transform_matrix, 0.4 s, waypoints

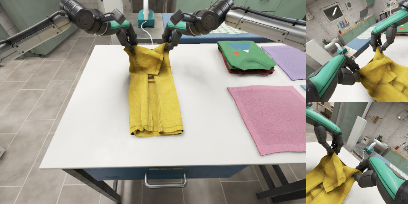R 655 -54 990, 13 28 -95, 90 37 23, 0, tips 16 50 120, 21 61 126, 4 60 126, -12 53 121, -28 55 109. L 650 79 993, 14 -28 -95, -90 36 -24, 0, tips 16 -49 121, 22 -61 126, 4 -59 125, -13 -54 122, -27 -56 109. Base. Head 0 42. Camera 141 0 1283, 65 0 -76, 0 -100 0
right matrix: -0.420 0.898 0.131 0.655 0.884 0.372 0.282 -0.054 0.204 0.234 -0.951 0.990; gripper: 0.000; thumb: 0.016 0.050 0.120; index: 0.021 0.061 0.126; middle: 0.004 0.060 0.126; ring: -0.012 0.053 0.121; little: -0.028 0.055 0.109
left matrix: -0.408 -0.902 0.141 0.650 -0.891 0.359 -0.279 0.079 0.201 -0.239 -0.950 0.993; gripper: 0.000; thumb: 0.016 -0.049 0.121; index: 0.022 -0.061 0.126; middle: 0.004 -0.059 0.125; ring: -0.013 -0.054 0.122; little: -0.027 -0.056 0.109
base: 0.000 0.000 0.000
head: -0.002 0.734

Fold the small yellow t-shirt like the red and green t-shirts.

right matrix: -0.423 0.894 0.146 0.653 0.883 0.370 0.290 -0.054 0.205 0.252 -0.946 0.992; thumb: 0.017 0.055 0.117; index: 0.020 0.047 0.121; middle: 0.004 0.054 0.123
left matrix: -0.411 -0.898 0.157 0.649 -0.889 0.357 -0.287 0.079 0.202 -0.257 -0.945 0.996; thumb: 0.017 -0.055 0.118; index: 0.021 -0.050 0.122; middle: 0.005 -0.055 0.123; ring: -0.013 -0.055 0.122
